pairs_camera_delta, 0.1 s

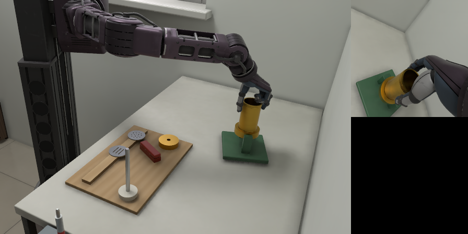R 214 -30 935, -6 87 49, 92 -15 37, 62, tips 13 2 105, 20 77 106, 5 76 105, -8 34 55, -18 33 50. Base. Camera 569, 6 -87 -49

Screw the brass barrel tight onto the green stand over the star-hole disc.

position x=+0 y=+1 z=+0 rotation rx=+0.2 ry=-0.1 rz=+0.1 grip=-1 thumb thumb_x=+0 thumb_y=-1 thumb_z=+0 index index_x=+0 index_y=+0 index_z=+0 middle middle_x=+0 middle_y=+0 middle_z=+0 ring ring_x=+0 ring_y=+0 ring_z=+0 little little_x=+0 little_y=+0 little_z=+0 | base forward=+0 left=+0 turn_left=+0.0
